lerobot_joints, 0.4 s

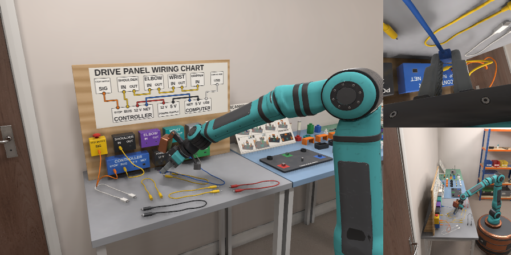R joints -34 2 114 47 29 -64, 616 470 78, 33 65 -68, -89 45 0, 14. Camera -416 562 517, 95 -20 -24, -22 -98 -4
{"j1.pos": -33.9, "j2.pos": 1.9, "j3.pos": 114.1, "j4.pos": 47.4, "j5.pos": 29.2, "j6.pos": -64.2, "grip.pos": 13}

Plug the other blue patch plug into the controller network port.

{"j1.pos": -39.7, "j2.pos": 3.3, "j3.pos": 111.8, "j4.pos": 8.5, "j5.pos": 16.8, "j6.pos": -10.7, "grip.pos": 0}
